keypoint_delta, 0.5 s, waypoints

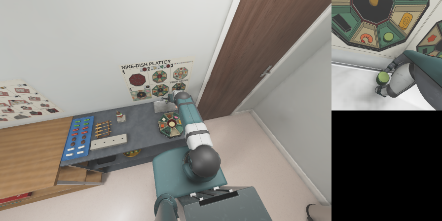R 16 958 781, -30 95 8, 25 0 97, 27, tips 15 18 125, 16 75 126, 7 43 74. Base. Camera 985, 0 83 56, 100 0 0

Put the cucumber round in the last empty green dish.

R494500475498499497500499505t500500500m500500500 B500500500
